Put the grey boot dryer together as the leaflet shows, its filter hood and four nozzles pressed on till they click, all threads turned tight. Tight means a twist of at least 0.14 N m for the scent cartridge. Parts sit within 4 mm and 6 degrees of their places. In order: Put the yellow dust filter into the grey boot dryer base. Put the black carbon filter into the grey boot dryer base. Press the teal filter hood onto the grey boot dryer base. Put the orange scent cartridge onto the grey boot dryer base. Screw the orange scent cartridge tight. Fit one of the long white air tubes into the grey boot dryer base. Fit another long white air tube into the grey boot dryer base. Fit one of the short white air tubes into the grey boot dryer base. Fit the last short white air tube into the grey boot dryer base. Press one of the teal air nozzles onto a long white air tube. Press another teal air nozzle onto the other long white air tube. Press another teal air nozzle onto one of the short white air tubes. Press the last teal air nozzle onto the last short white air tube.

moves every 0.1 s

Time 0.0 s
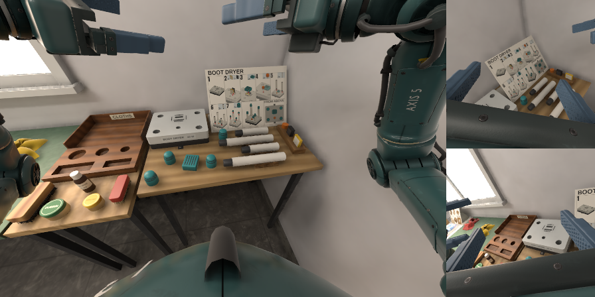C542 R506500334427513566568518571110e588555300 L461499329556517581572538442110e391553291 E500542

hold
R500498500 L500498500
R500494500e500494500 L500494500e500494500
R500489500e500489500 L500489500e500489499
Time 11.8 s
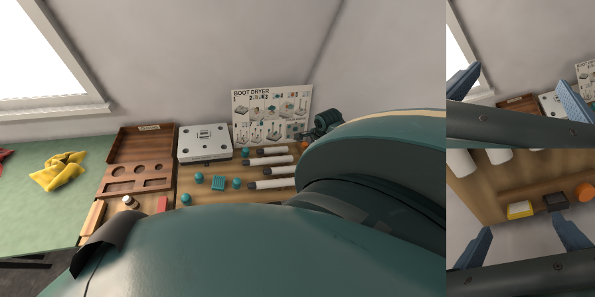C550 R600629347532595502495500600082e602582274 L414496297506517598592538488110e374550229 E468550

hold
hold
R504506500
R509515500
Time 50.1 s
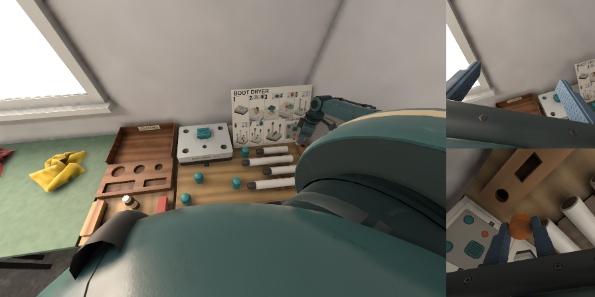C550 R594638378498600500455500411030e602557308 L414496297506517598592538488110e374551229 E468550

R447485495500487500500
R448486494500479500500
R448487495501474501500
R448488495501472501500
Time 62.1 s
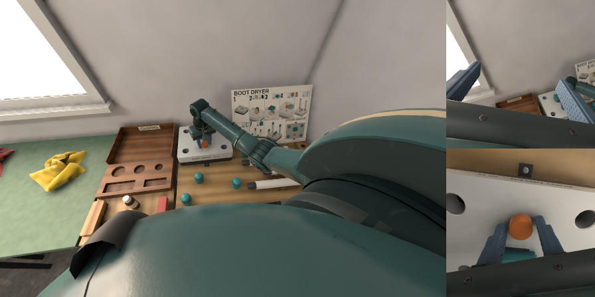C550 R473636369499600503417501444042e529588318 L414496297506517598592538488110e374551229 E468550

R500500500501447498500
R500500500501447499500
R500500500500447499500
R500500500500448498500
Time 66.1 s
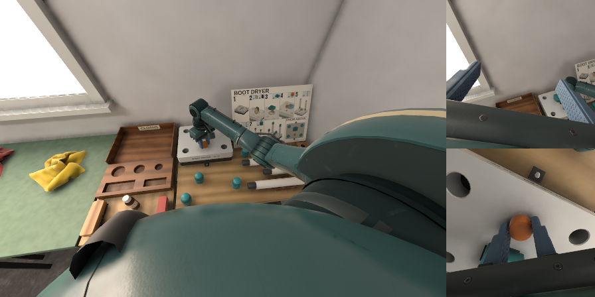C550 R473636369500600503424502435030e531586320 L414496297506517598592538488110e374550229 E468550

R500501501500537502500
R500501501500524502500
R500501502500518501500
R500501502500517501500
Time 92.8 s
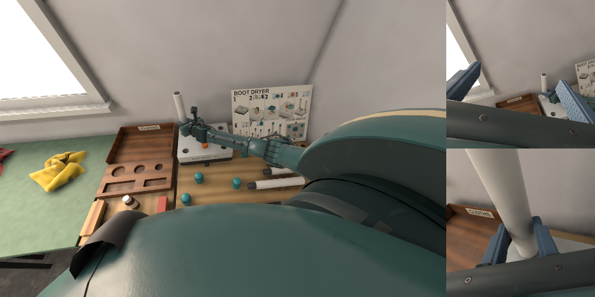C550 R445622398443534575580501560034e540587320 L414496297506517598592538488110e374551229 E468550

R501506500
R501506500
R501504500
hold
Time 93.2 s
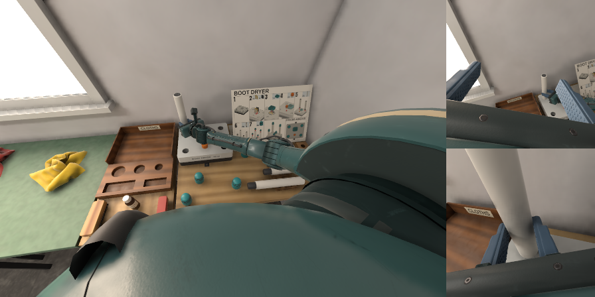C550 R444623398443533575580501560034e539588319 L414496297506517598592538488110e374551229 E468550

hold
R500501501500500500500
hold
hold
R500501500
R500500500
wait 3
R500500500500500500518
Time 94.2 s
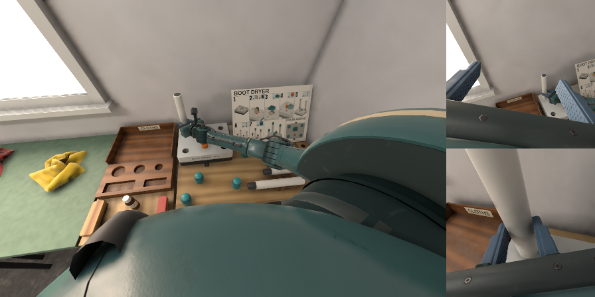C550 R445623398443533575580501560034e539588319 L414496297506517598592538488110e374551229 E468550

hold
hold
hold
R501500499
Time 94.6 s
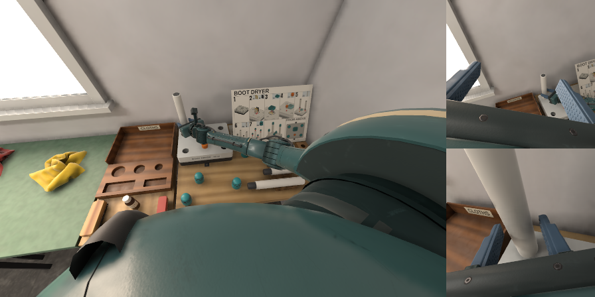C550 R445623398443533575580501560052e539588319 L414496297506517598592538488110e374551229 E468550

R507497491500500499500
R515495481499501500500
R525494474494506503500
R533495471487512505500
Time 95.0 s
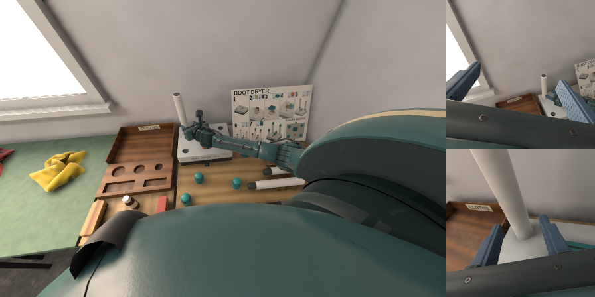C550 R453621389448537577584507554052e549589318 L414496297506517598592538488110e374551229 E468550

R539498472483516507500
R542502473481518508500
R543505474481518509500
R544506475481518509500
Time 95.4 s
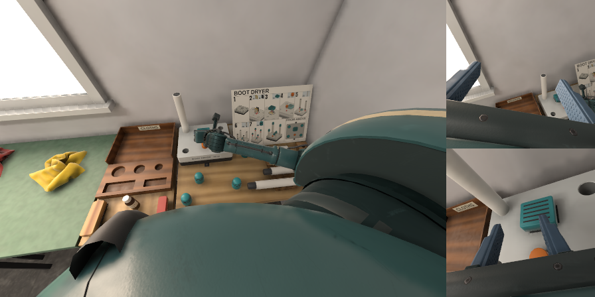C550 R469622378460551576592527530052e563591312 L414496297506517598592538488110e374551229 E468550

R544506475480519509500
R544506474480519508500
R544507474480519508500e527498483
R544507474480519509500e528496483
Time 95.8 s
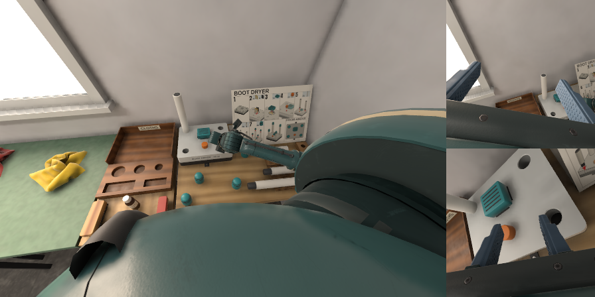C550 R491625365474571565589543488052e575590306 L414496298506517598592538488110e374551229 E468550

R544508474480519509500e529493484
R543508474480519508500e530490484
R543508474480519508500e531486484
R543508474480519509500e532482483
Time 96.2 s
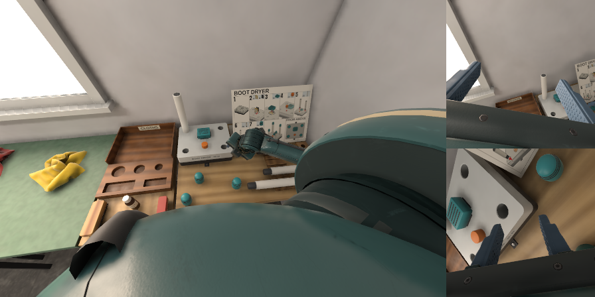C550 R511628353480586548575545451052e589585298 L414496297506517598592538488110e374550229 E468550

R542508474480518509500e533478482
R542508473480518508500e532476480
R541508473480519508500
R541508474481518508500
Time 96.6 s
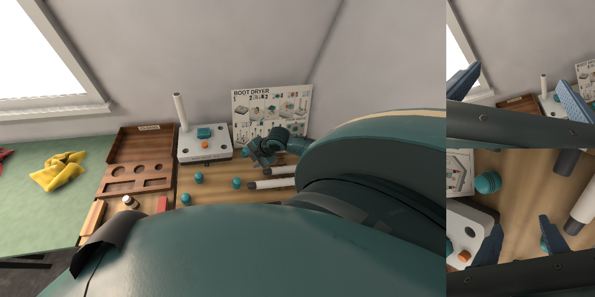C550 R529632341479594526551533421052e603575289 L414496297506517598592538488110e374551229 E468550

R540508474481518508500e523479470
R540509474480518508500e516488465
R539509475481517508500
R535509477483516507500
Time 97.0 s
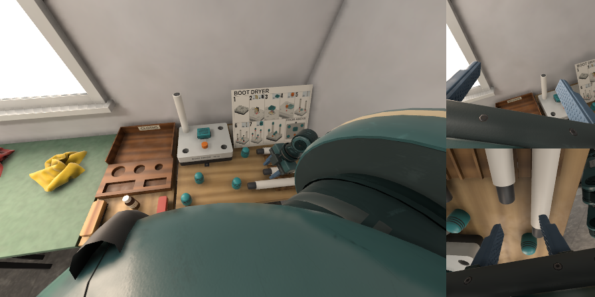C550 R547636330471596505524512404052e611568274 L414496297506517598592538488110e374551229 E468550

R527510481486513505500
R518510486489510504500
R509507493494505502500
R503503498
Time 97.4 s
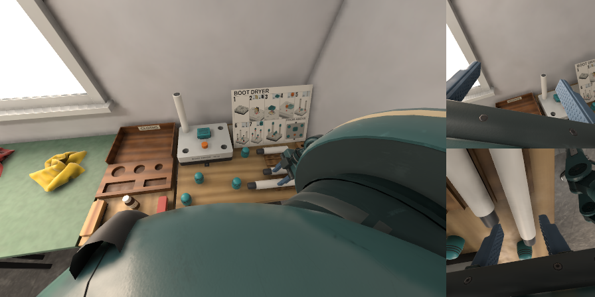C550 R553639325466594496512500401052e612568267 L414496297506517598592538488110e374551229 E468550

R500500500500500500500
hold
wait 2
R496508498
R491517497500501500500
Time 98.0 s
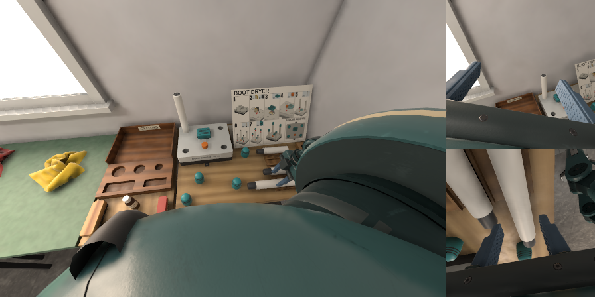C550 R552641324466594496511500401052e612568267 L414496297506517598592538488110e374551229 E468550

R489522498
R490523498500501499500
R492519499
R495514499
